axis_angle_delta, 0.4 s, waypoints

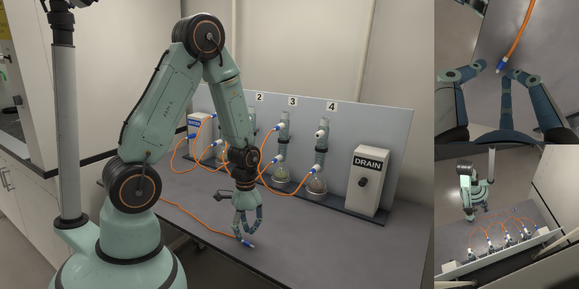R 276 -139 54, 0 -9 -100, 100 -2 1, 26, tips 0 -47 147, 7 4 148, -7 3 148. Base. Camera -368 -545 629, 72 59 -35, 63 -77 -1

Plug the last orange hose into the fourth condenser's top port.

position: 0.0 0.0 -3.1; rotation: 0.00 0.00 -1.00 0.5; gripper: 0.6; thumb: 0.0 0.7 0.0; index: -0.3 -0.2 -0.1; middle: 0.3 -0.2 -0.1
base: 0.0 0.0 0.0
